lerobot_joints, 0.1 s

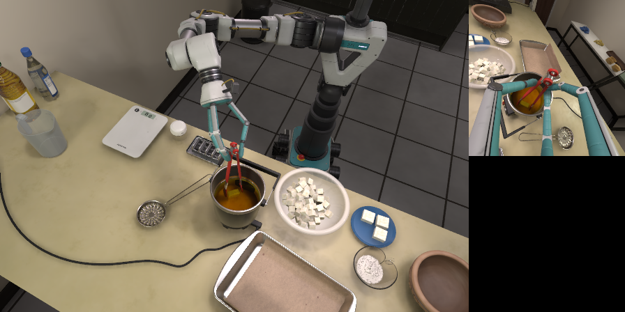R joints 118 68 -91 78 -70 62 -109, 723 -348 292, 69 39 -61, 49 -87 0, 14, tips 0 -29 199, 5 3 198, -4 3 199. Torso joints 279. Base. Camera 1233 -253 1040, -57 -9 -82, -20 98 3
{"j1.pos": 118.4, "j2.pos": 68.0, "j3.pos": -90.6, "j4.pos": 78.4, "j5.pos": -69.7, "j6.pos": 62.0, "j7.pos": -109.2, "grip.pos": 8, "thumb_x.pos": 0.0, "thumb_y.pos": -29.5, "thumb_z.pos": 199.2, "index_x.pos": 4.5, "index_y.pos": 2.8, "index_z.pos": 198.2, "middle_x.pos": -4.0, "middle_y.pos": 3.3, "middle_z.pos": 199.4, "t1.pos": 279.1, "forward.pos": 0.0, "left.pos": 0.0, "turn_left.pos": 0.0}

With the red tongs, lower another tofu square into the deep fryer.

{"j1.pos": 119.0, "j2.pos": 67.5, "j3.pos": -90.2, "j4.pos": 77.5, "j5.pos": -69.6, "j6.pos": 63.1, "j7.pos": -109.1, "grip.pos": 0, "thumb_x.pos": 0.0, "thumb_y.pos": -20.0, "thumb_z.pos": 197.5, "index_x.pos": -3.5, "index_y.pos": -2.3, "index_z.pos": 195.1, "middle_x.pos": 6.2, "middle_y.pos": -2.8, "middle_z.pos": 195.2, "t1.pos": 279.2, "forward.pos": 0.0, "left.pos": -0.1, "turn_left.pos": 0.0}
